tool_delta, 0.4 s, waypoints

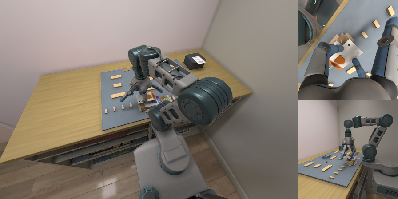R -40 489 389, -1 100 1, -29 -1 96, 43, tips 0 -31 157, 122 0 140, 0 31 158, -119 0 142. Base. Head -17 53. Camera 1545, 0 80 60, 100 0 0

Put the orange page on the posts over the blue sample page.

R487481506501499500485t500502499i500500500m500497500r500500500 B500500500
